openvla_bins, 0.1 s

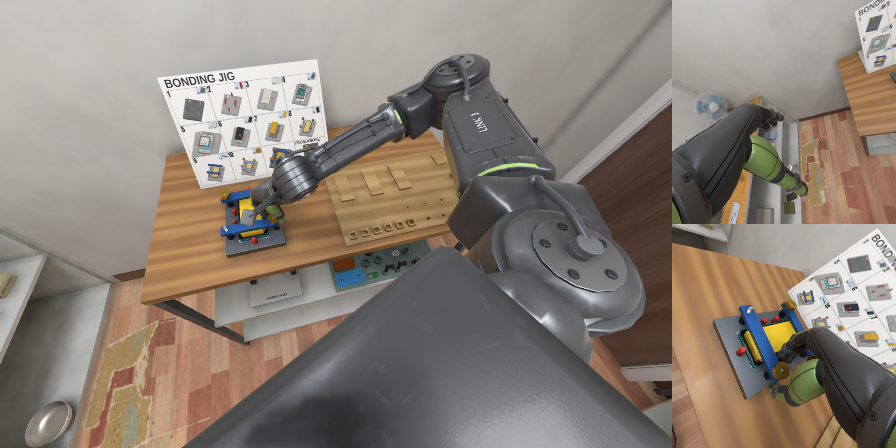R -160 -17 618, 0 55 83, -77 -53 35, 39, tips 16 20 124, 23 74 125, 6 74 126, -10 40 66, -21 39 60. L -523 43 91, 0 56 83, 60 67 -45, 96, tips 15 12 123, 21 -106 124, 4 -106 125, -13 -107 122, -28 -104 102. Base. Head -37 56. Camera 577, 0 -56 -83

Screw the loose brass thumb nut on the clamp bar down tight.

128 128 128 128 128 128 89 128 133 128 128 124 128 128 123 128 128 128 128 128 128 128 128 128 128 128 128 128 255 128 128 128 128 128 128 128 128 128 128 128 128 128 128 128 128 128 128 128 128
